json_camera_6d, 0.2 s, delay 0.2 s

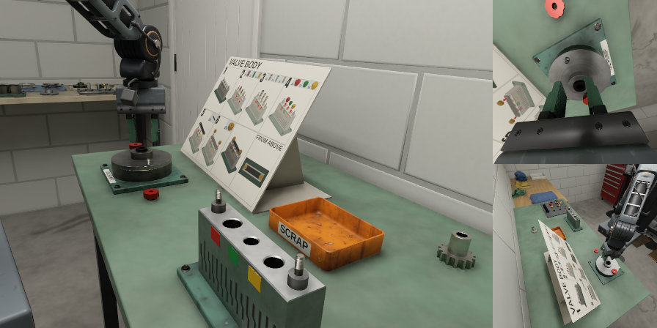R -223 -63 748, -4 95 32, -97 4 -25, 34. Camera 297, 4 -94 -33
{"arm": {"position": [-0.223, -0.063, 0.748], "rotation": [0.250, 0.319, -0.914, -0.967, 0.040, -0.251], "gripper": 0.034}}

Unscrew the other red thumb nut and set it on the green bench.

{"arm": {"position": [-0.241, -0.079, 0.785], "rotation": [-0.563, 0.245, -0.789, -0.826, -0.209, 0.524], "gripper": 0.034}}
